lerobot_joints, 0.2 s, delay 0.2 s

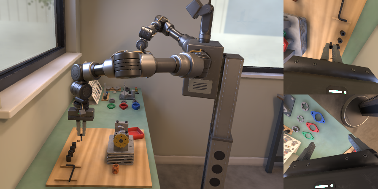R joints 120 32 -113 124 -71 18 -67, 446 -218 1145, 0 0 -100, -92 39 0, 110. L joints 97 50 -114 77 -72 7 44, 558 475 1002, 1 1 -100, 96 27 1, 11. Torso joints 847. Base. Camera 88 1431 1533, 19 -93 -30, -97 -22 6
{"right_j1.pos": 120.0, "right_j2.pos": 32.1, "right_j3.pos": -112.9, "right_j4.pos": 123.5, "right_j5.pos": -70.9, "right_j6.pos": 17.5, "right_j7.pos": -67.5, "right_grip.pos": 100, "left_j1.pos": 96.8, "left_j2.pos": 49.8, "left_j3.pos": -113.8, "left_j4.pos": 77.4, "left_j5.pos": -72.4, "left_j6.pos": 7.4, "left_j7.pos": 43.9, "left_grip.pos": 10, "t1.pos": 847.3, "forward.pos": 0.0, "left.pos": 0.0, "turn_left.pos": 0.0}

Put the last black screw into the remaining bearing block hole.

{"right_j1.pos": 119.9, "right_j2.pos": 32.1, "right_j3.pos": -113.0, "right_j4.pos": 123.6, "right_j5.pos": -70.8, "right_j6.pos": 17.3, "right_j7.pos": -67.4, "right_grip.pos": 100, "left_j1.pos": 111.2, "left_j2.pos": 61.4, "left_j3.pos": -120.4, "left_j4.pos": 104.5, "left_j5.pos": -75.9, "left_j6.pos": 6.6, "left_j7.pos": 102.3, "left_grip.pos": 0, "t1.pos": 849.2, "forward.pos": 0.0, "left.pos": 0.0, "turn_left.pos": 0.0}
